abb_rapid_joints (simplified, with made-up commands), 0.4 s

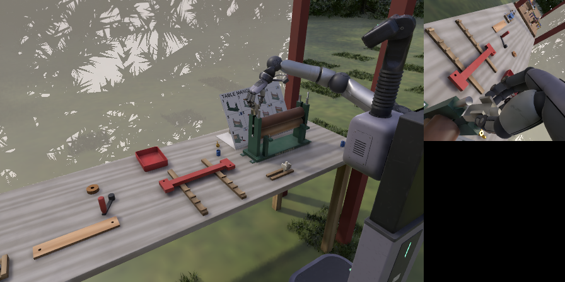R joints 106 6 94 54 -58 -73 -41, 537 139 278, 4 0 -100, 0 100 1, 24, tips 11 20 104, 18 57 106, 4 57 106, -11 54 102. Torso joints 707. Base. Camera -450 947 771, 77 -44 -47, -51 -86 -3
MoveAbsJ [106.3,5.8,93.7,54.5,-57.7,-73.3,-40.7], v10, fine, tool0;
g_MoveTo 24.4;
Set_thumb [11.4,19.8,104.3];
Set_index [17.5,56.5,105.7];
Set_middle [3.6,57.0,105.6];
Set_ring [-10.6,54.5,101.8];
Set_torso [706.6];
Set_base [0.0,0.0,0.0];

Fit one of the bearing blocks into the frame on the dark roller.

MoveAbsJ [106.6,8.0,93.2,59.1,-59.1,-70.2,-39.8], v50, fine, tool0;
g_MoveTo 9.7;
Set_thumb [15.4,44.8,95.3];
Set_index [17.0,41.5,101.2];
Set_middle [3.9,47.1,102.1];
Set_ring [-10.5,52.9,101.5];
Set_base [-0.1,0.2,0.0];
